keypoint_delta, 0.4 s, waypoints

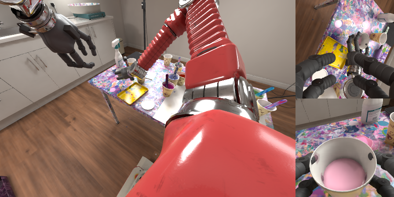R -176 401 601, -54 52 66, 78 2 62, 72, tips 18 -46 147, 18 42 147, -18 38 146, -18 -41 146. L -225 172 360, 5 83 55, 8 -56 83, 26, tips 18 21 147, 18 -21 147, -18 -21 147, -18 21 147. Camera 506, 0 74 67, 100 0 0

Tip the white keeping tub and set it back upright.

R551448510505527450461535451t500509499i500484498m500486498r500516497 L500501500501496504500502497t500501500i500500500m500499500r500500500
